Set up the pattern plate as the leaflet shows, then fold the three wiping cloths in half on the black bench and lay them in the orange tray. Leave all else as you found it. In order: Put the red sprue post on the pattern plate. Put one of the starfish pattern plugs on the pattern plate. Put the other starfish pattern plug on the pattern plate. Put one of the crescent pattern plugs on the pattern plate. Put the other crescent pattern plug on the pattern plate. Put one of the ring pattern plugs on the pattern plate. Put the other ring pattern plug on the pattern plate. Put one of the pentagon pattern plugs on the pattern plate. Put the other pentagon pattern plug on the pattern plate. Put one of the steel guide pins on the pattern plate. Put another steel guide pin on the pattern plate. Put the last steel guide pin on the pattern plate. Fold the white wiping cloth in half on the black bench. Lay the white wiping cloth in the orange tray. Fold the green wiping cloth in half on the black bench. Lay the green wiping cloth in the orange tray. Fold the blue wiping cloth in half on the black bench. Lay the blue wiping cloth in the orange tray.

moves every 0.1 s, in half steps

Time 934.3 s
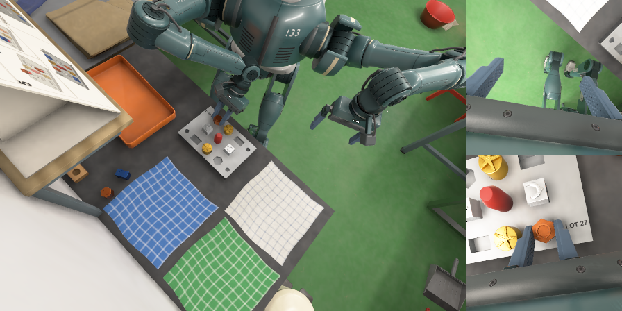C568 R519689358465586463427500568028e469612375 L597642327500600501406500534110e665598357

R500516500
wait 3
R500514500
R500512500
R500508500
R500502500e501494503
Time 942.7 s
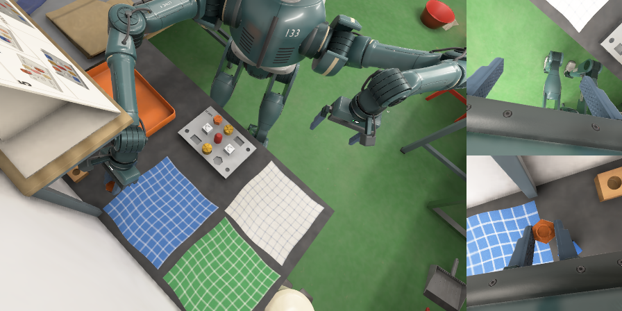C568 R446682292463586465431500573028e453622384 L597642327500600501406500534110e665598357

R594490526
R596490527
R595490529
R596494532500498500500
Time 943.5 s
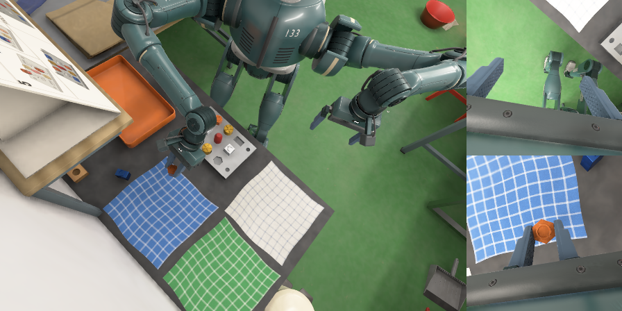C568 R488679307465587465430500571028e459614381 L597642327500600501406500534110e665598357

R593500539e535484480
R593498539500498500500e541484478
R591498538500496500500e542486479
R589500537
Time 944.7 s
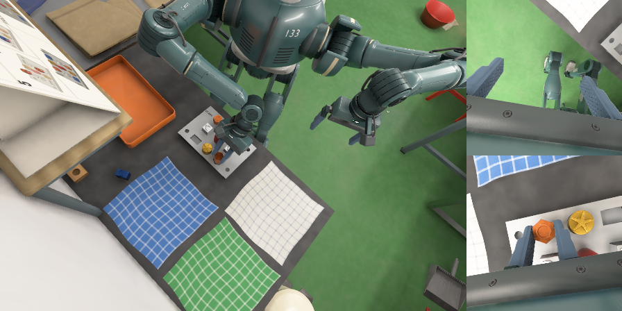C568 R520685321466587463427500568028e475613372 L597642327500600501406500534110e665598357

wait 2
R500500500
R501500498
R502500496
R502502496
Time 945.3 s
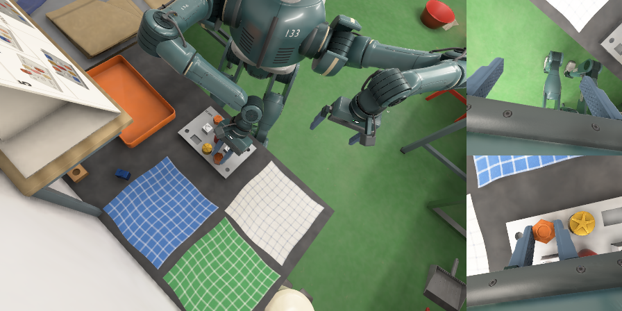C568 R520686320466586463427500568028e475614372 L597642327500600501406500534110e665598357

R501504498
R500504500500498500500
R500506500
R500506500
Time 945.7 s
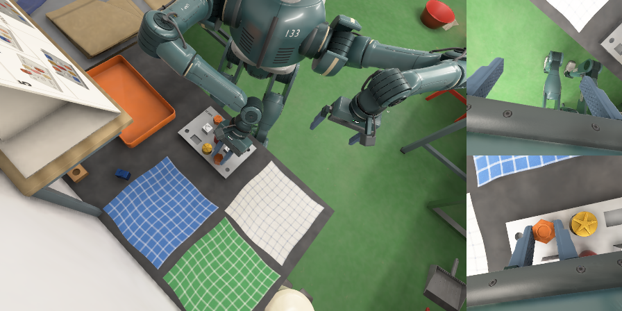C568 R520687320466587463426500568028e475614372 L597642327500600501406500534110e665598357

R502504501
hold
hold
R500502500
hold
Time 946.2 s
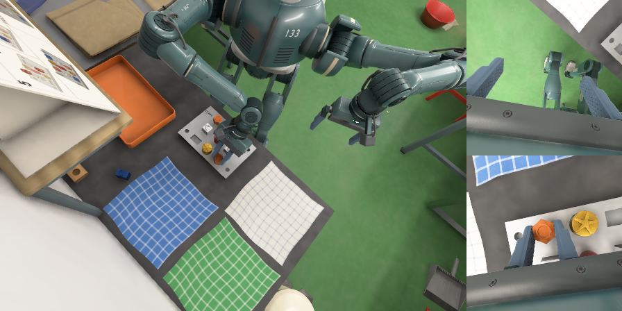C568 R520688320466586463426500568028e476615371 L597642327500600501406500534110e665598357

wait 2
R500502500
R500506500
R500510500
R500514500
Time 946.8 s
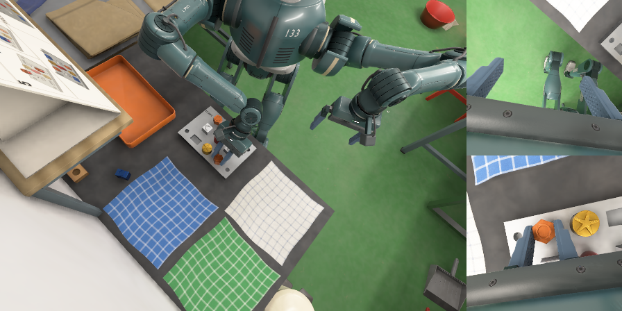C568 R520688320466586463427500568028e476615371 L597642327500600501406500534110e665598357

R500514500
R500514500
R500514500
R500514500
R500516500
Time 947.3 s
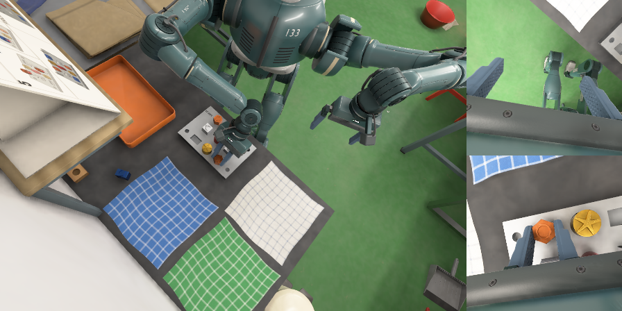C568 R520689320465586463427500568028e476616371 L597642327500600501406500534110e665598357

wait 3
R500514500
R500512500
R500508500
R500502500
R500500500
R500498500
hold
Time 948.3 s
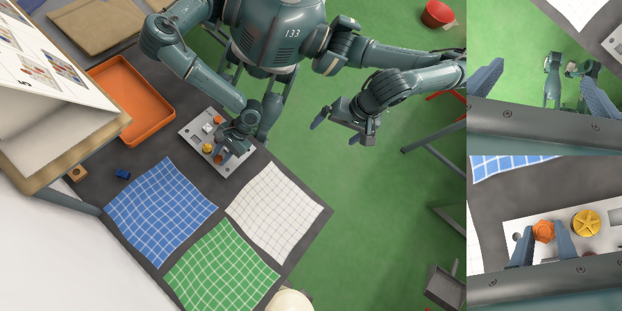C568 R520689320466587463426500568028e476616371 L597642327500600501406500534110e665598357

hold
R500500500500500500510
R500500500500500500509
hold
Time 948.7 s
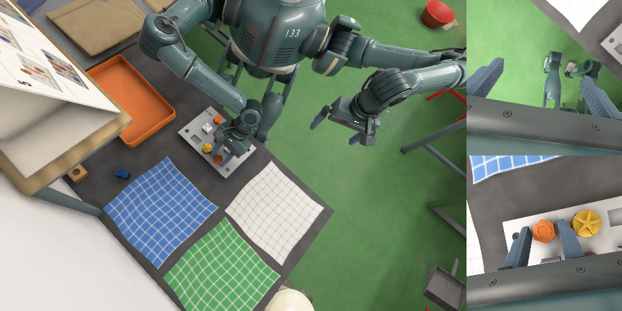C568 R520689320466587463426500568037e476616371 L597642327500600501406500534110e665598357

hold
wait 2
R500492500
R500484500
R499474502
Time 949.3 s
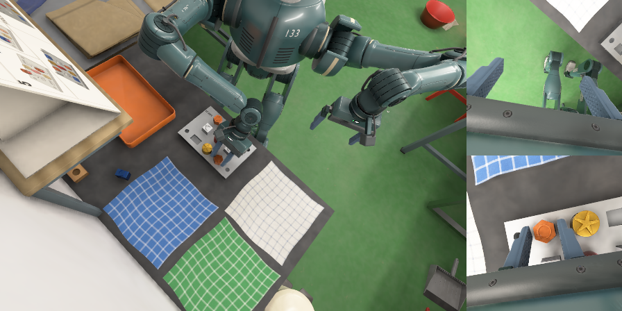C568 R520688320466587463426500568037e475615371 L597642327500600501406500534110e665598357

R495466502
R474466498500496500500
R451472490500490500500
R424484486500484500500e437488539
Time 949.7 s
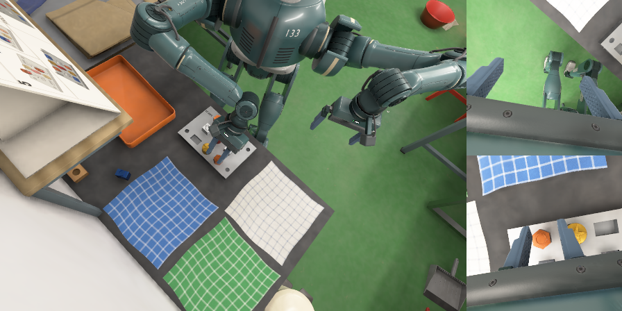C568 R515681319467587462424500565037e470612375 L597642327500600501406500534110e665598357

R406496481500480500500e428496548
R400500480500478500500
R402502481500476500500
R399500482500478500500
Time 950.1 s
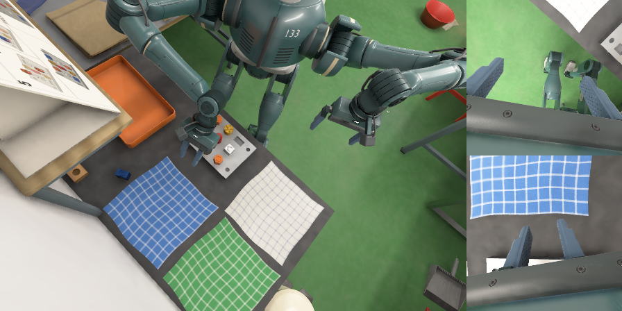C568 R494680315475587457414500551037e454612387 L597642327500600501406500534110e665598357

R399502482500478500500
R402502481500478500500e454512550
R404502482499478502500
R407502484499480502500
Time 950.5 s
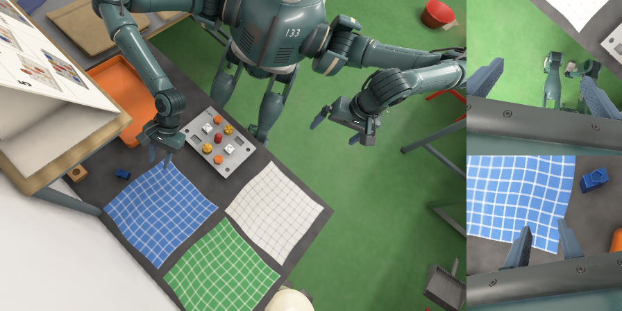C568 R472680311482587453407500536037e443616398 L597642327500600501406500534110e665598357

R413504485500484500500
R424506486500488500500
R437512488500492500508
R445514489
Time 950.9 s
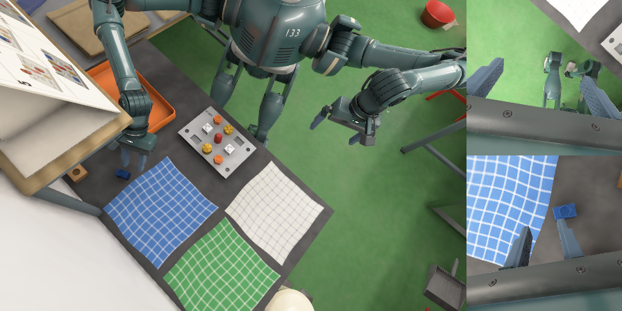C568 R455682308487587452404501527040e438620404 L597642327500600501406500534110e665598357

R453514491
R467512494
R479508496499500502500
R489504499
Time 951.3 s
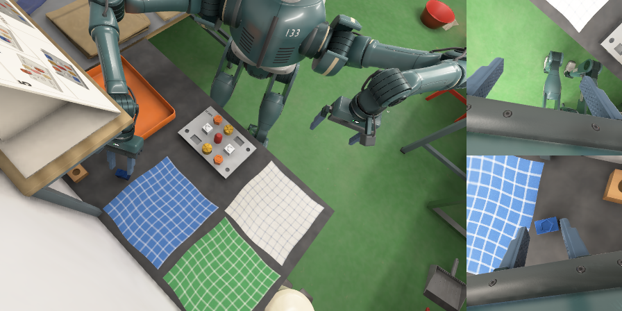C568 R447685306487587452404500527045e437623405 L597642327500600501406500534110e665598357

hold
hold
hold
R500502500
R501506498
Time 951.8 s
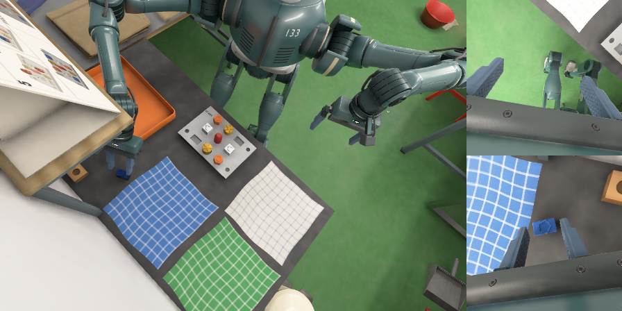C568 R447685306487586451404500527045e437623405 L597642327500600501406500534110e665598357

R499512497
R499516497
R500518496
R500520496
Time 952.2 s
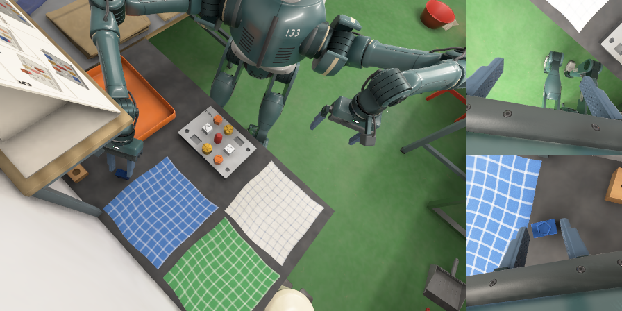C568 R446689305487586451404500527045e438624404 L597642327500600501406500534110e665598357

R500520496
R499518497e504500493
R499514497
R501506498
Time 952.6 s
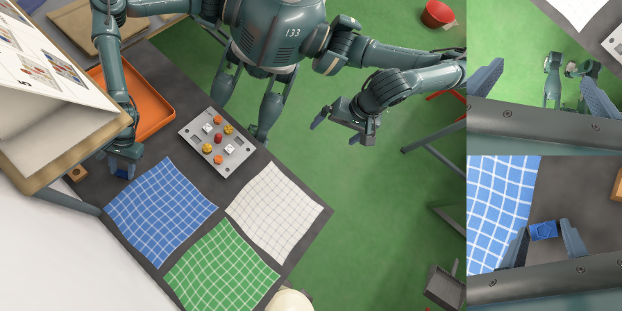C568 R446692304487586452404500527045e438625402 L597642327500600501406500534110e665598357

R500504500
hold
hold
hold
R500500500500500500460
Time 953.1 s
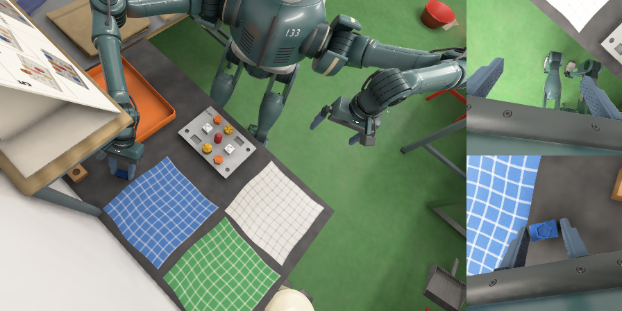C568 R446693304487586451404500527045e438625402 L597642327500600501406500534110e665598357

R500500500500500500460
R500500500500500500461
hold
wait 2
R500494500
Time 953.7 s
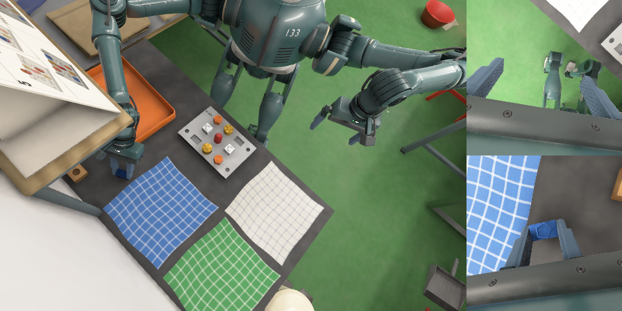C568 R446692304487586451404500527035e438625402 L597642327500600501406500534110e665598357

R500486500
R502472501
R504462502
R512456504
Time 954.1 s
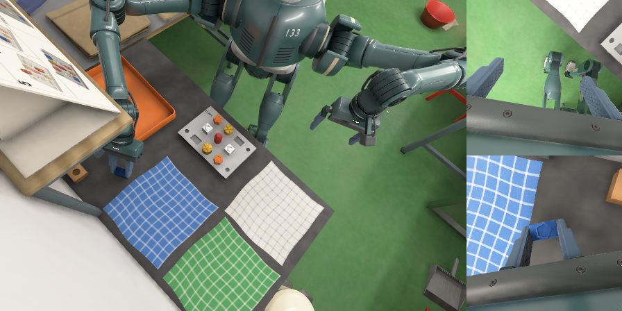C568 R447687305487586451404500527035e438623403 L597642327500600501406500534110e665598357

R524458506500504500500
R552470509500510500500
R579484512500512500500
R592492514500514500500
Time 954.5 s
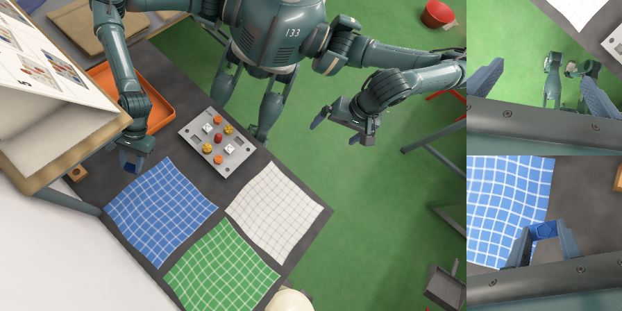C568 R458680307484586452405500533035e440619402 L597642327500600501406500534110e665598357

R596494514500516500500e529476465
R596494514500516500500e536472460
R596492515503516499500
R596492515501514498500
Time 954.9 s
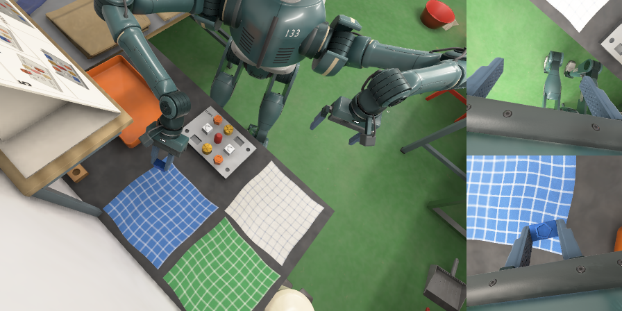C568 R479679310478587455410500544035e447614393 L597642327500600501406500534110e665598357

R596494515500514500500
R596494515500516500500
R596492515500516500500
R593494521500514500500e562482458
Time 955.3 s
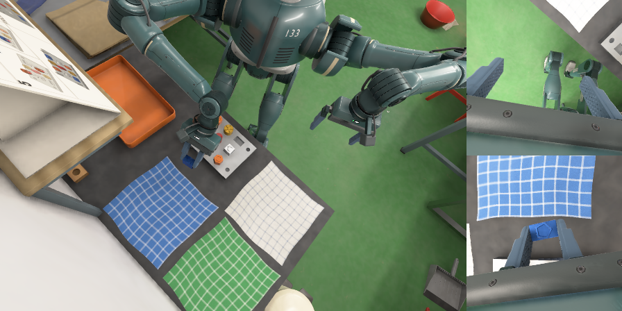C568 R500678314472586458416499554035e459611383 L597642327500600501406500534110e665598357

R591494529501514498500e564480463
R588496539501512498500
R584498546500512500500
R579500556500510500500
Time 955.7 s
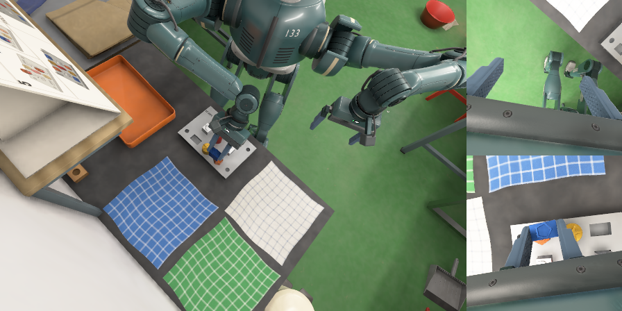C568 R519677322468586461422500562035e472607376 L597642327500600501406500534110e665598357

R575502564500508500500
R570504565500508500500
R565506563501508498500
R549514545501506498500
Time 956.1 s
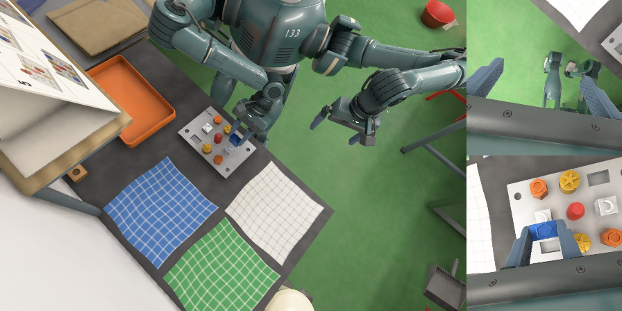C568 R535677336466586463426500567035e484606371 L597642327500600501406500534110e665598357

R530524529500504500500
R513528514
R503528504
R500522500
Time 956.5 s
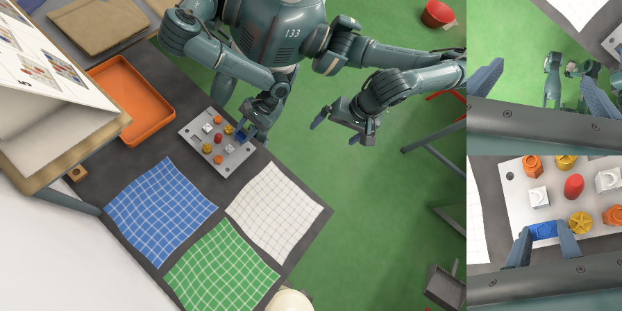C568 R539683340465586463427500568035e488609369 L597642327500600501406500534110e665598357

R501514498
hold
hold
hold
R500500500
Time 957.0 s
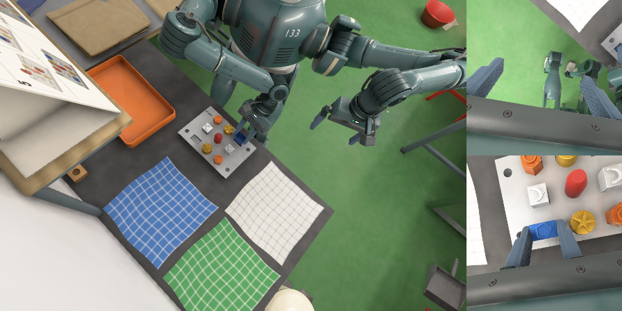C568 R539685340466586463427500568035e488610369 L597642327500600501406500534110e665598357

R500502500
R499504502
R499504502
R500506500500502500500
